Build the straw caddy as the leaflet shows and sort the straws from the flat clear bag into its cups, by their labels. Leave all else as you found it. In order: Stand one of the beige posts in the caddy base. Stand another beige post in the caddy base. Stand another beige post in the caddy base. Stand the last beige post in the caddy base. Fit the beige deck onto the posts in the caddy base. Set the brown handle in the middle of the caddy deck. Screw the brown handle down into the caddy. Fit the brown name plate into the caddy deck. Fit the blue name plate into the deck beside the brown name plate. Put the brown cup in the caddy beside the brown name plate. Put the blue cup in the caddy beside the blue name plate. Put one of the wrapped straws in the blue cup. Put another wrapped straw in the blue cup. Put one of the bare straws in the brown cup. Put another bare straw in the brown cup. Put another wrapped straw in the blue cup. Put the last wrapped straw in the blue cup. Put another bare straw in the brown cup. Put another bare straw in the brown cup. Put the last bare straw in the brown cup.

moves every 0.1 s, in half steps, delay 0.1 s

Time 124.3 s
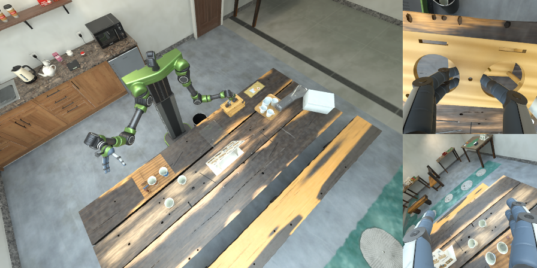C562 R343755330536551422409537482126t500425646i512574647m488574647e319809408 L565920576506600500579495561034t500526645i512475646m488475646e462879564

B500513500
B500508500
hold
hold
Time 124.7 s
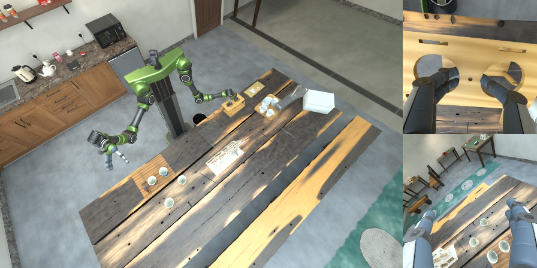C562 R347755334536551422409537482126t500425646i512574647m488574647e323809412 L569920580506600500579495561034t500526645i512475646m488475646e467879567

hold
L517500510
L539508519500498503500
L552524524500496507500
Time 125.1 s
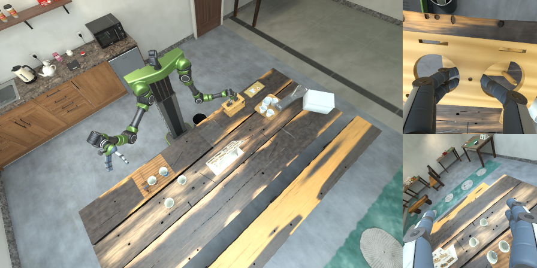C562 R346755333536551422409537482126t500425646i512574647m488574647e323809412 L570920580506600500579495561034t500526645i512475646m488475646e467879568

L548540522499496513500
L531544515500496510500
L516536508
L502522503
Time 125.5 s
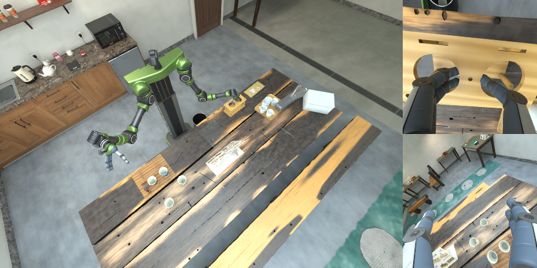C562 R347755333536551422409537482126t500425646i512574647m488574647e323809412 L577926583501600500578500563034t500526645i512475646m488475646e477876568

L498510501500500500500
hold
hold
hold
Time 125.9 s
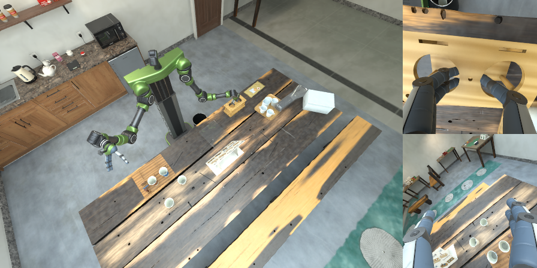C562 R346755333536551422409537482126t500425646i512574647m488574647e323809412 L577928583500600500577500563034t500526645i512475646m488475646e477875568

hold
hold
L500498503
L501498504
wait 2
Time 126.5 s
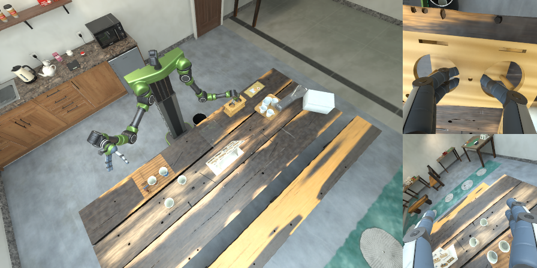C562 R347755333536551422409537482126t500425646i512574647m488574647e323809412 L577928583500600500578500563034t500526645i512475646m488475646e477875568

hold
hold
L501502502
L501508502
L501512502
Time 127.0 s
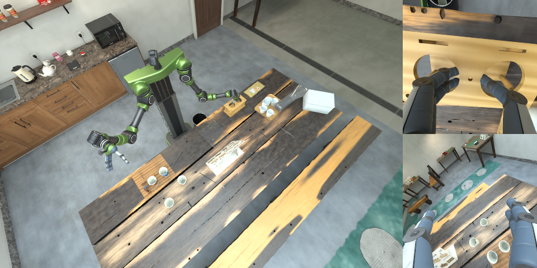C562 R347755333536551422409537482126t500425646i512574647m488574647e323809412 L578928583500600500578500563034t500526645i512475646m488475646e478875569

L502514503497500500500
L502514503
L502514503
L501512504
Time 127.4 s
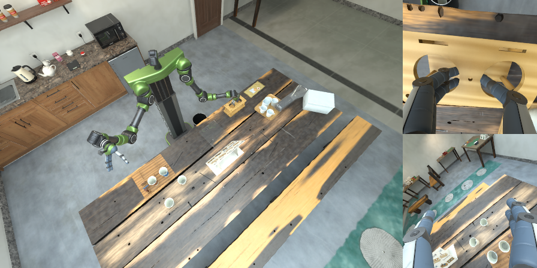C562 R347755333536551422409537482126t500425646i512574647m488574647e323809412 L578931583500600499578500563034t500526645i512475646m488475646e478875569

L500514503
L500514503
L500514503
L500512503
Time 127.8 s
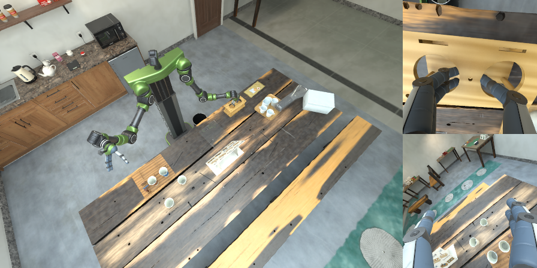C562 R346755333536551422409537482126t500425646i512574647m488574647e323809412 L578933584500600499578500563034t500526645i512475646m488475646e478875569

L500514503
L500514503
L500514503
L501514502
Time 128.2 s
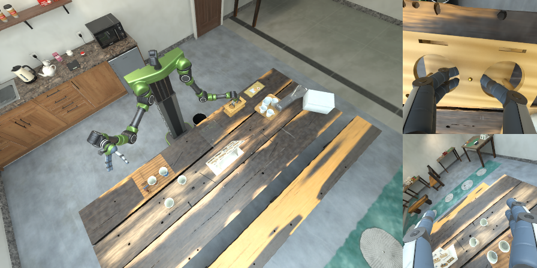C562 R346755333536551422409537482126t500425646i512574647m488574647e323809412 L578935584500600499578500563034t500526645i512475646m488475646e478875569

L500514500
L498514501
L498516501
L501500502
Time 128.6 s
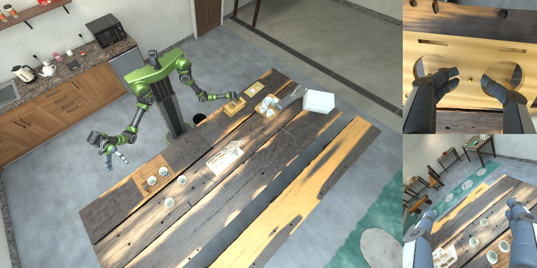C562 R346755333536551422409537482126t500425646i512574647m488574647e323809412 L578937584501600499578500563034t500525645i512475646m488475646e479875569

hold
hold
hold
hold
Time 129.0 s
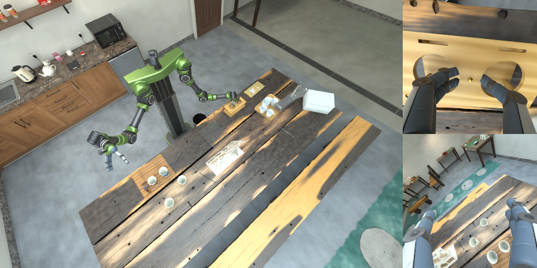C562 R347755333536551422409537482126t500425646i512574647m488574647e324809412 L578937583500600499578500563034t500525645i512475646m488475646e479875569

hold
L500502503
L500504503
L500506503
L500510503500498500500
L500514503
